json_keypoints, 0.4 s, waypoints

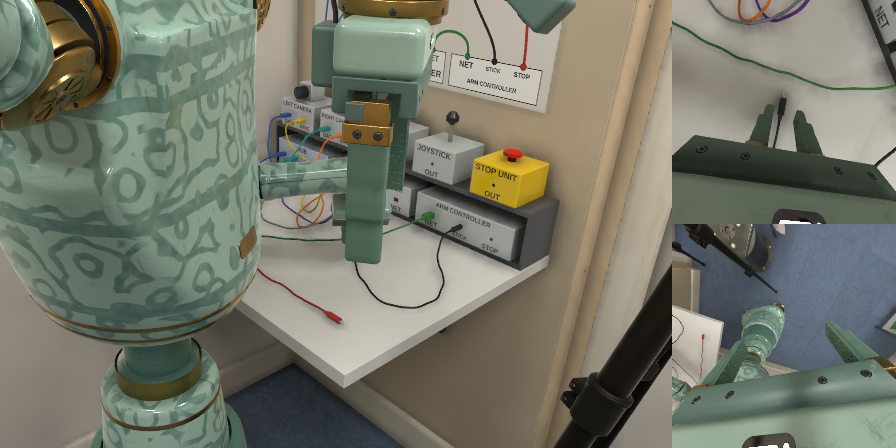R 349 -298 451, 0 0 -100, 0 -100 0, 110. L 215 445 50, -17 47 -87, 94 34 0, 29. Base. Camera 393 -671 611, -17 89 -43, 98 21 4
{"right": {"points": [348.5, -297.6, 571.4, 348.8, -232.9, 451.2, 348.8, -362.9, 451.5]}, "left": {"points": [235.3, 389.0, 153.8, 238.2, 453.7, 49.8, 192.1, 437.3, 49.8]}, "base": [0.0, 0.0, 0.000]}

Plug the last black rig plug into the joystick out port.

{"right": {"points": [348.7, -297.4, 571.3, 349.0, -232.7, 451.1, 349.0, -362.7, 451.5]}, "left": {"points": [230.6, 397.3, 118.5, 233.5, 461.7, 14.3, 187.6, 444.9, 14.1]}}
